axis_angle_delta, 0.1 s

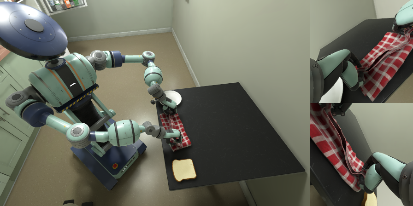R 714 171 29, 48 -7 -88, 47 86 18, 0, tips 18 37 106, 19 50 108, 7 45 63, -10 43 56. L 558 324 22, 7 -12 -99, -85 -52 0, 0, tips 18 -37 106, 20 -51 108, 6 -45 63, -10 -43 56. Camera 884 -186 826, -44 50 -75, 78 62 -5

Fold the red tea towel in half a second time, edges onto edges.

right position: 0.5 0.5 -0.8; rotation: 0.31 -0.85 0.43 2.3; thumb: 0.1 1.1 -0.5; index: 0.3 -1.1 -0.8; middle: 0.0 -0.1 0.0; ring: 0.0 -0.1 0.0
left position: 0.5 0.4 -0.9; rotation: -0.38 -0.19 0.90 1.1; thumb: 0.1 -1.1 -0.6; index: 0.1 1.0 -0.7; middle: 0.0 0.0 0.0; ring: 0.0 0.0 0.0
